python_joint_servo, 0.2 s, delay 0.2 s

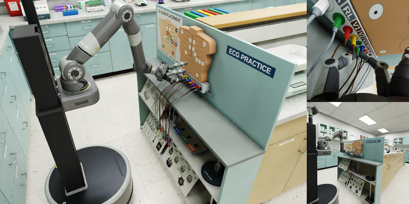R joints -3 46 13 120 74 -83 30, 707 -28 863, 80 -52 -30, 0 -50 87, 5, tips 0 -16 174, 30 127 155, 0 12 177, -30 126 156. Torso joints 683. Base. Camera 4 -1159 1580, 33 76 -56, 91 -42 -2
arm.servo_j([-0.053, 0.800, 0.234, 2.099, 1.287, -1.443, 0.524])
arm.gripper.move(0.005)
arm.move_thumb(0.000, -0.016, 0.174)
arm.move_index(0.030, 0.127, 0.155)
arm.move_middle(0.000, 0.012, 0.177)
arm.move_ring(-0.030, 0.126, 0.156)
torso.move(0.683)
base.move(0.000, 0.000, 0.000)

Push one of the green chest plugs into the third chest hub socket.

arm.servo_j([-0.081, 0.832, 0.215, 2.052, 1.322, -1.477, 0.482])
arm.gripper.move(0.000)
arm.move_thumb(0.000, 0.010, 0.161)
arm.move_middle(0.000, -0.028, 0.152)
arm.move_ring(-0.030, 0.126, 0.155)
